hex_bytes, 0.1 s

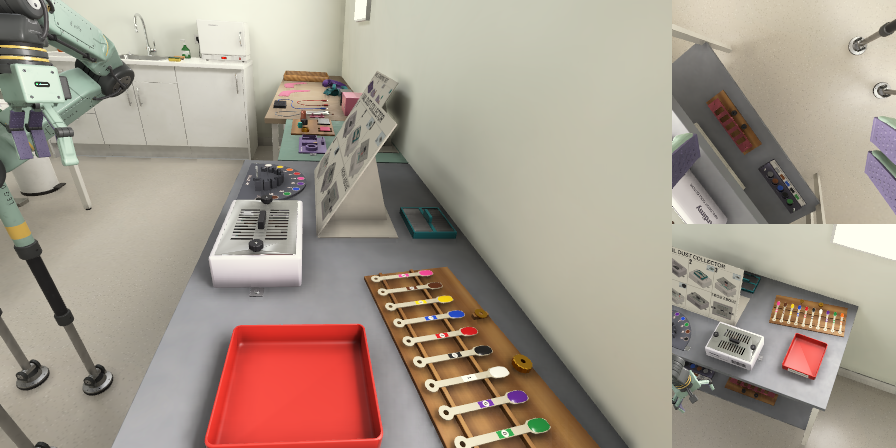R -473 215 545, 4 98 -17, -86 12 50, 120. Base. Camera 415, 3 50 87, 100 -5 0

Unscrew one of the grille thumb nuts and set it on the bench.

7FF8018008007FF800001800800800
